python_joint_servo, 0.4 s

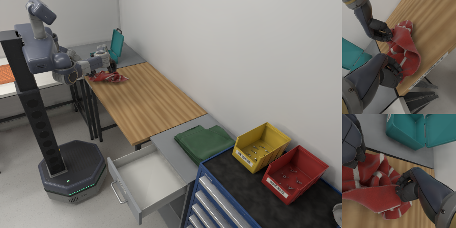R joints -34 83 -100 32 79 -59 9, 497 249 852, 4 -33 -94, 53 81 -26, 0, tips 17 46 119, 21 60 124, 4 60 123, -13 61 122, -28 63 110. L joints 105 80 -127 123 32 -32 33, 346 322 816, 5 7 -100, -98 21 -3, 0, tips 17 -45 120, 21 -60 124, 4 -59 123, -12 -60 122, -27 -62 110. Torso joints 553. Base. Camera -90 -1440 1857, 46 62 -63, 83 -55 8
right.servo_j([-0.591, 1.448, -1.740, 0.558, 1.377, -1.030, 0.159])
right.gripper.move(0.000)
right.move_thumb(0.017, 0.046, 0.119)
right.move_index(0.021, 0.060, 0.124)
right.move_middle(0.004, 0.060, 0.123)
right.move_ring(-0.013, 0.061, 0.122)
right.move_little(-0.028, 0.063, 0.110)
left.servo_j([1.827, 1.388, -2.217, 2.149, 0.565, -0.567, 0.583])
left.gripper.move(0.000)
left.move_thumb(0.017, -0.045, 0.120)
left.move_index(0.021, -0.060, 0.124)
left.move_middle(0.004, -0.059, 0.123)
left.move_ring(-0.012, -0.060, 0.122)
left.move_little(-0.027, -0.062, 0.110)
torso.move(0.553)
base.move(0.000, 0.000, 0.000)

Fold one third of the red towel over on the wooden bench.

right.servo_j([-0.623, 1.445, -1.731, 0.500, 1.394, -1.057, 0.129])
right.move_thumb(0.017, 0.047, 0.120)
right.move_index(0.021, 0.054, 0.123)
right.move_middle(0.004, 0.058, 0.124)
right.move_ring(-0.013, 0.057, 0.122)
right.move_little(-0.028, 0.059, 0.110)
left.servo_j([1.828, 1.406, -2.237, 2.148, 0.538, -0.533, 0.617])
left.move_thumb(0.018, -0.055, 0.116)
left.move_index(0.020, -0.049, 0.121)
left.move_middle(0.004, -0.055, 0.122)
left.move_ring(-0.012, -0.057, 0.122)
left.move_little(-0.027, -0.058, 0.110)
